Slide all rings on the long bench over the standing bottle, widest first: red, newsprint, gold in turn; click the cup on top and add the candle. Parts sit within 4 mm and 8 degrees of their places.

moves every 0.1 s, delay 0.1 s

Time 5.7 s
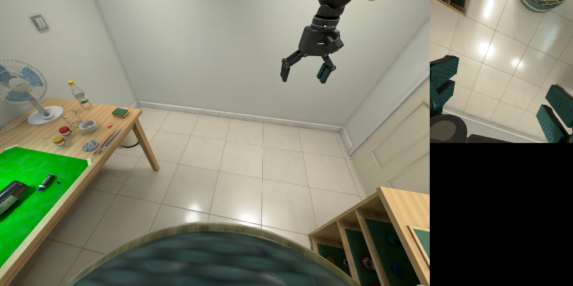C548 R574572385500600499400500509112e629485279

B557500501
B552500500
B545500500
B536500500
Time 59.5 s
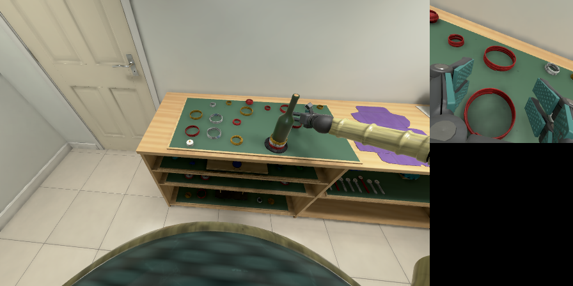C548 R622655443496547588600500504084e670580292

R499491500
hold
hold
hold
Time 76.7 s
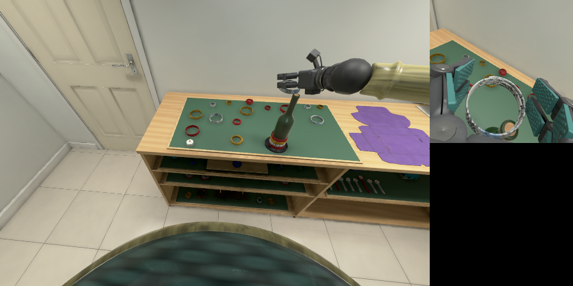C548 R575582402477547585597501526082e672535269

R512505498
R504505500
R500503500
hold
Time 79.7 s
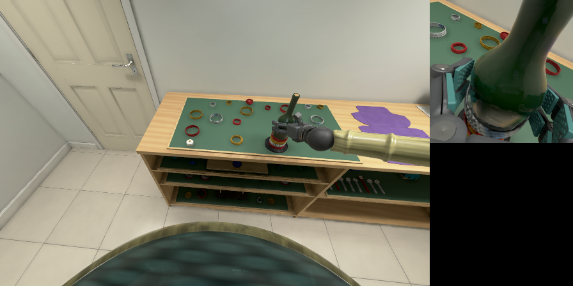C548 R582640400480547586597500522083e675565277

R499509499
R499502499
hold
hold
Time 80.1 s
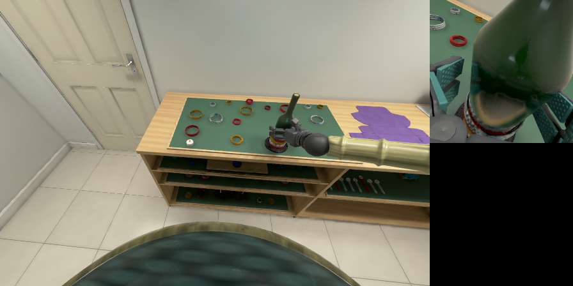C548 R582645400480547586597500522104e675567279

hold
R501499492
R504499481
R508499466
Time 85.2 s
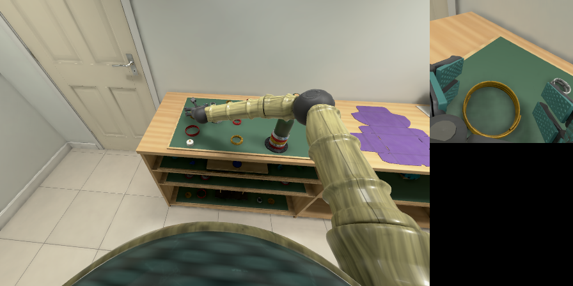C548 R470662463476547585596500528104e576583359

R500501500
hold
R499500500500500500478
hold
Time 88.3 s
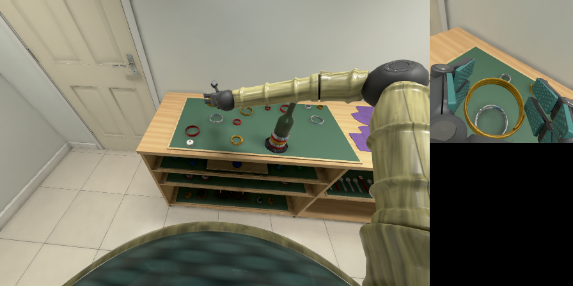C548 R503626445477547585597500526082e617552342

R540470478
R541471478500501500500
R541471478
R541470477
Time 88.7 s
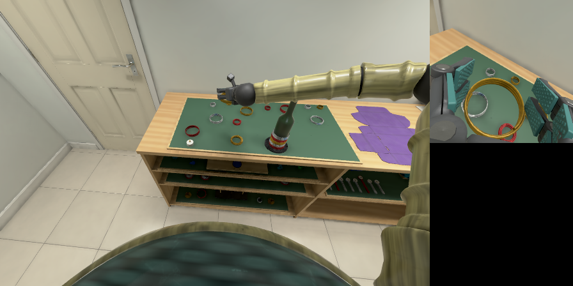C548 R518615436477547585597500525082e629546332

R540470478
R540470478500501500500
R541470478
R541470477
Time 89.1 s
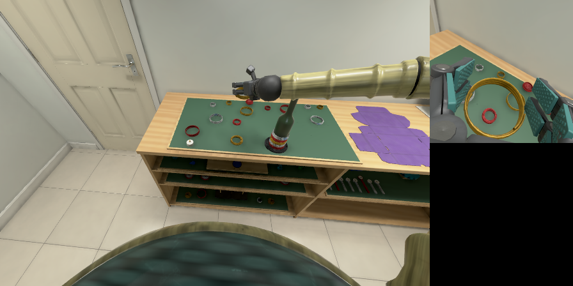C548 R536603427478547586597500525082e645539316

R541470477
R541471477
R541472478500501500500
R543477476
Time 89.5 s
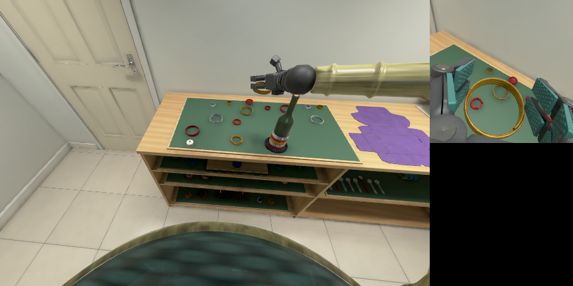C548 R553590417478547586597500524082e658534296

R545481476500501499500
R543488476
R540494478499501500500
R531500483
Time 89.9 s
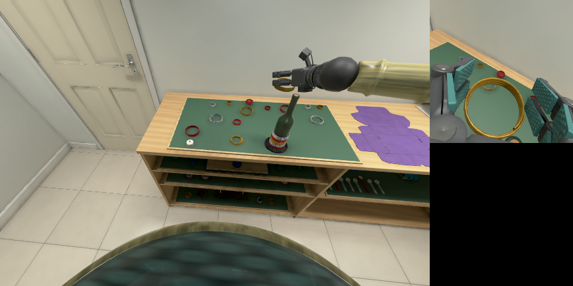C548 R572582406479546586597500523082e670536275

R521503489
R510505495
R503505498
R500503500
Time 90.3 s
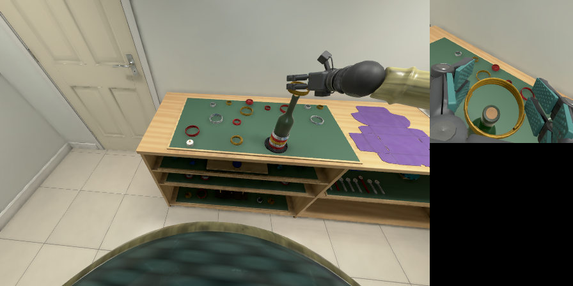C548 R582583401480547586597501523082e675542264

R500501500
hold
hold
hold
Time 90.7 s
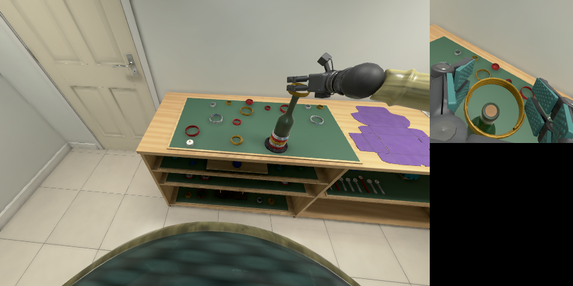C548 R583584401480547586597500523082e676542264

hold
R498499500
R497499499
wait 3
R499508501
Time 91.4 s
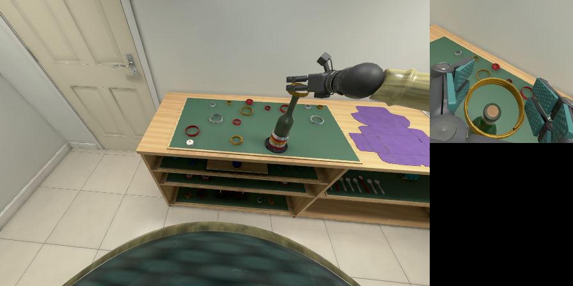C548 R582584401480547586597500523082e675542264

R499518501
R500532501
R500543501
R500549500
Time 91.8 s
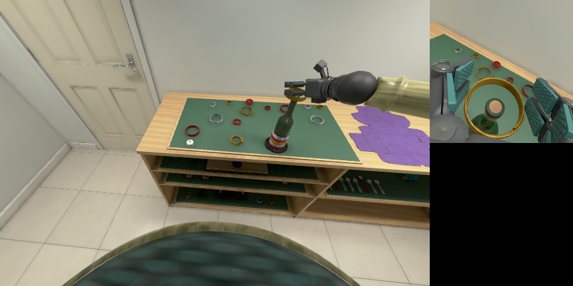C548 R582592401480547586597500523082e676545266

R499548500
R499539499
R499530499
R499521499
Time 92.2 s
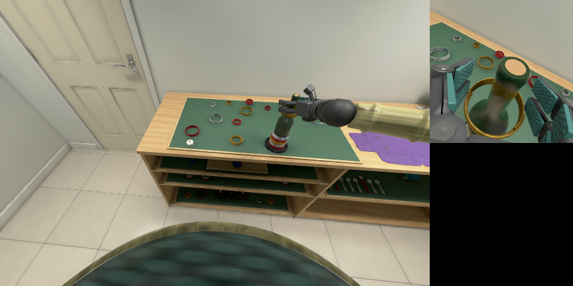C548 R582613401480547586597500522082e676555271

R499515500
R499512500
R499512500
R500511500
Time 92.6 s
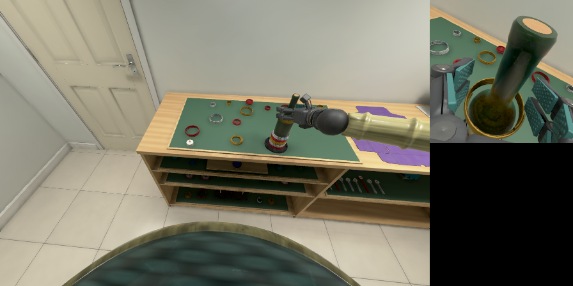C548 R582619401480547586597500523082e676557272

R500511500
R499512499
R499512500
R499514500
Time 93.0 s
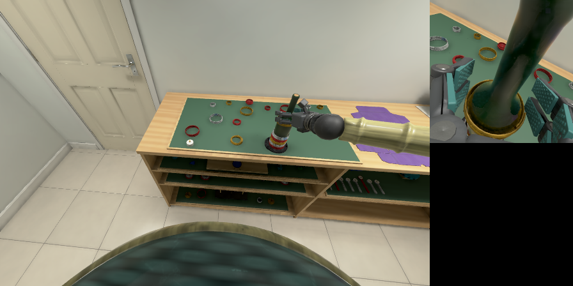C548 R582624401480547586597500522082e676559273

R499518500
R499526500
R499531500
R499527499
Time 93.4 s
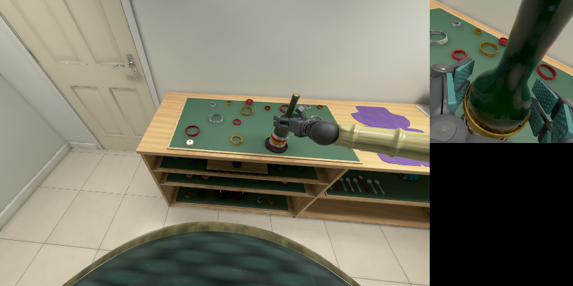C548 R582632401480547586597500523082e676563275

R500518499500500500522
R500508499
hold
R499500500
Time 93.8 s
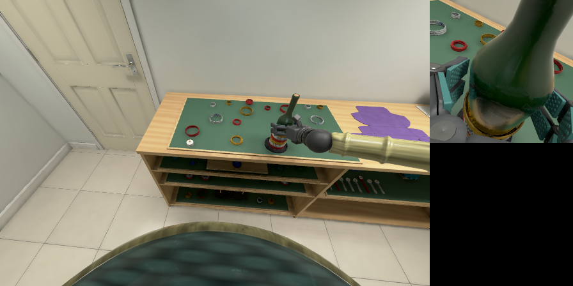C548 R582641401480547586597500523102e676567277

hold
hold
hold
R501499491
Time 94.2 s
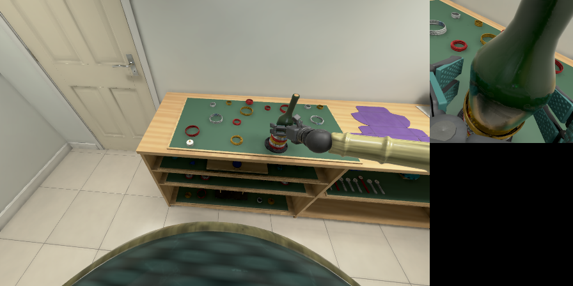C548 R582641401480547586597500523104e676567277

R504499480
R508498466
R511498455
R516499452500501500500
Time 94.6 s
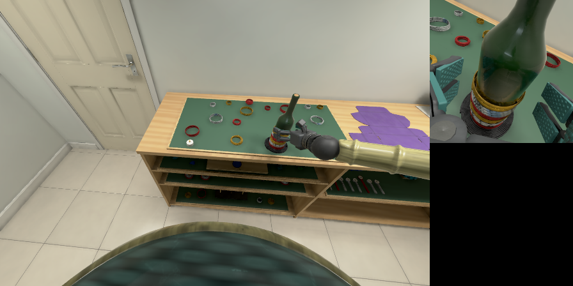C548 R584641390480547586597500523104e679569269

R521500456
R530504472500503500500
R540506491500505500500
R546509509500506500500
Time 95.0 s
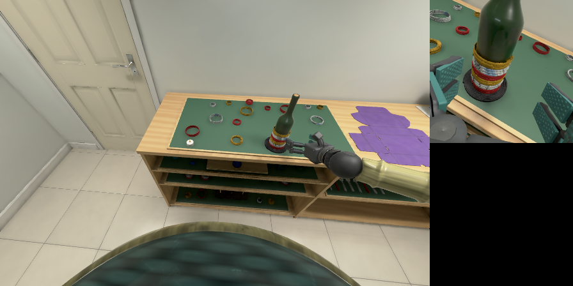C548 R595641375483547587598500519104e684575246

R549510521500506500500
R547510530500506500500
R543509536500507499500
R533508543500507499500
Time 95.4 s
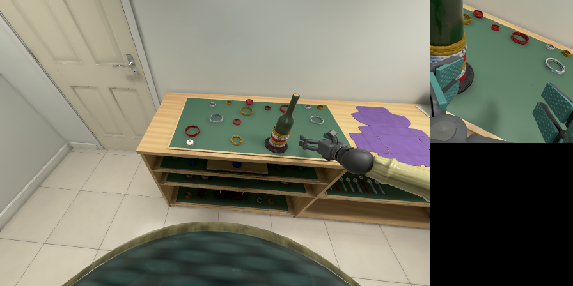C548 R616646385491547588599501510104e685577240

R522507550500506500500
R510506554500505500500e490489555
R501505557500505500500e486492560
R494504557500504500500e482493562
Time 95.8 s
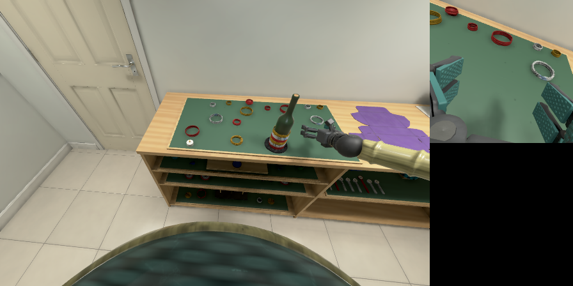C548 R625650409498547588600501502104e680572264

R492503557500504499500e480494559
R492502557500504499500
R492503557500504500500
R492503558500503500500
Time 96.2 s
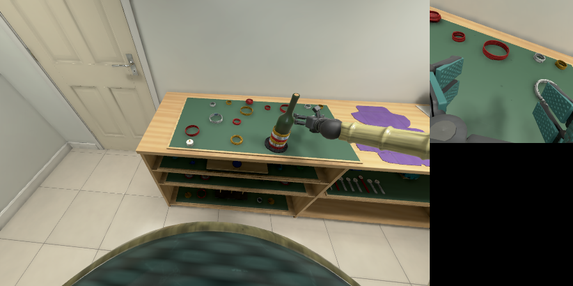C548 R623650431503547588600500497104e674569283

R492504557500503500500
R492504557500504500500
R491504555500504500500
R491502551500503499500
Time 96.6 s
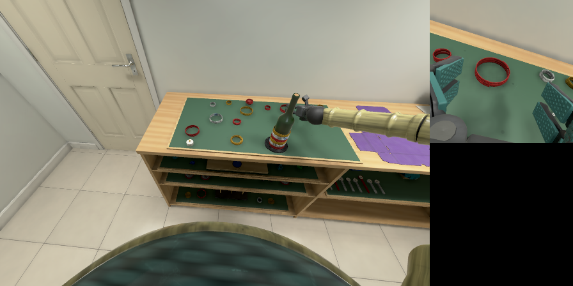C548 R621653455507547588600501492104e661569305

R493502543500503499500
R495501531
R496501520501501500500
R497500509
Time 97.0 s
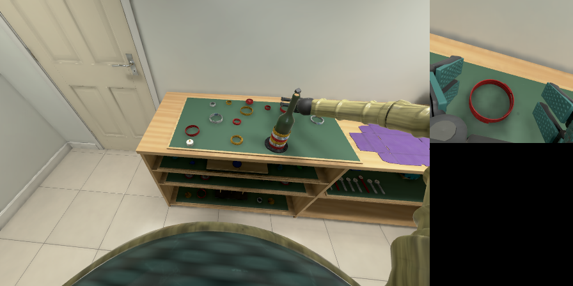C548 R619654473510547588599500489104e648571321

hold
hold
R499499500
R499500501
R500505504
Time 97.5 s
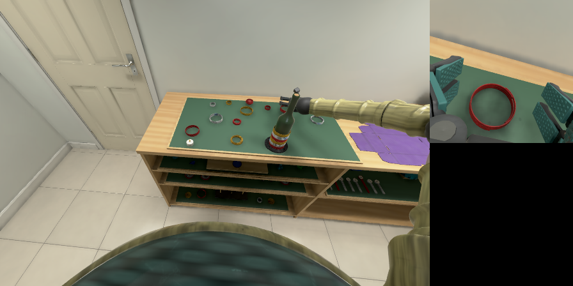C548 R618654473510547588599500489104e647571322

R501511508
R501517511
R500520510
R500518506
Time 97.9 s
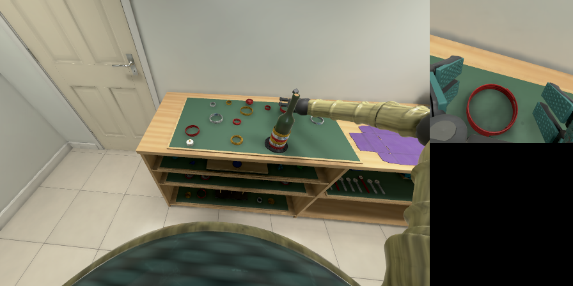C548 R619658477510547588599500489104e645575325

R500513502
R499506501
R499502500
hold
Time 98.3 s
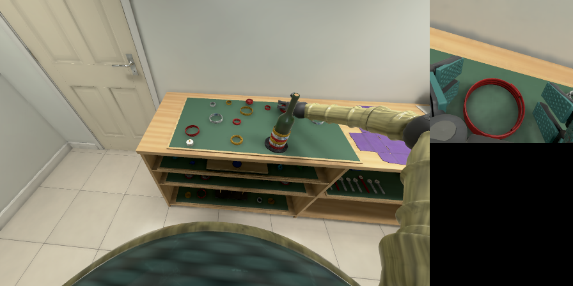C548 R619664478510547588599500489104e643580326

R499500499500500500478
hold
hold
hold
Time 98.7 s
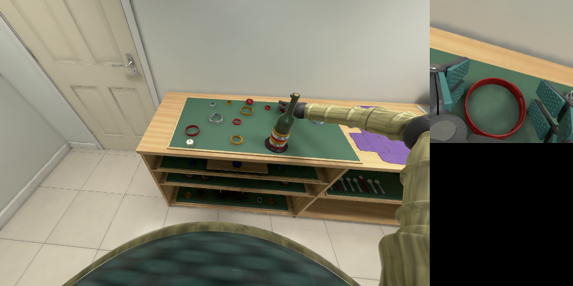C548 R619665478510547588599500489083e643580326

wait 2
R500498500
R500491500
R499483500
R499473499
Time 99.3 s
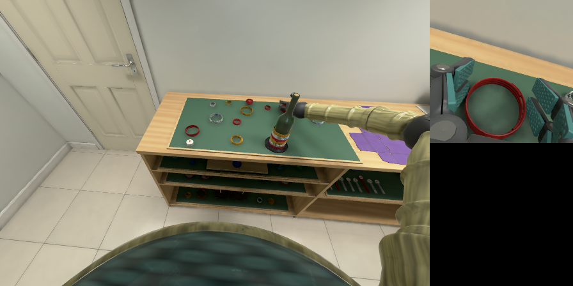C548 R619663478510547588599500489082e643579326

R499467500
R499472500
R500482500
R500491500
